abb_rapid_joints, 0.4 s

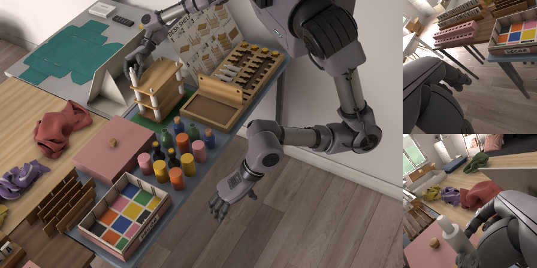R joints -3 46 64 119 -43 -16, 444 -478 222, 29 80 -53, 91 -39 -10, 9, tips 16 30 124, 22 64 125, 5 45 63, -12 43 56, -28 40 51. L joints -22 12 136 8 -81 0, 334 300 322, -6 7 -100, -99 13 7, 96, tips 15 12 123, 26 -105 124, 5 -106 125, -16 -106 122, -40 -102 103. Torso joints 725. Base. Camera 564 931 1377, -17 -65 -75, -93 35 -9
T_ROB_R: MoveAbsJ [-3.1,45.6,63.9,119.4,-42.9,-16.3], vmax, fine, tool0;
T_ROB_R: g_MoveTo 8.9;
T_ROB_R: Set_thumb [15.9,30.2,124.1];
T_ROB_R: Set_index [21.9,63.6,125.2];
T_ROB_R: Set_middle [5.0,44.6,62.9];
T_ROB_R: Set_ring [-11.8,43.2,55.9];
T_ROB_R: Set_little [-27.7,40.2,50.8];
T_ROB_L: MoveAbsJ [-21.8,12.2,136.2,8.2,-80.5,0.4], vmax, fine, tool0;
T_ROB_L: g_MoveTo 96.0;
T_ROB_L: Set_thumb [15.0,12.0,123.1];
T_ROB_L: Set_index [25.9,-105.4,124.4];
T_ROB_L: Set_middle [5.0,-106.2,125.3];
T_ROB_L: Set_ring [-16.1,-106.3,121.7];
T_ROB_L: Set_little [-39.7,-102.0,103.2];
Set_torso [725.2];
Set_base [0.0,0.0,0.0];

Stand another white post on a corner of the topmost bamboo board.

T_ROB_R: MoveAbsJ [-3.1,45.6,63.8,119.4,-43.0,-16.3], vmax, fine, tool0;
T_ROB_R: g_MoveTo 11.7;
T_ROB_R: Set_thumb [15.6,28.4,124.4];
T_ROB_R: Set_index [22.1,66.0,125.6];
T_ROB_R: Set_middle [5.0,44.6,62.8];
T_ROB_R: Set_ring [-11.7,43.3,56.0];
T_ROB_R: Set_little [-27.4,39.8,51.1];
T_ROB_L: MoveAbsJ [-21.8,12.3,136.3,8.3,-80.6,0.4], vmax, fine, tool0;
T_ROB_L: Set_thumb [15.0,11.9,123.1];
Set_base [-0.1,-0.1,0.0];
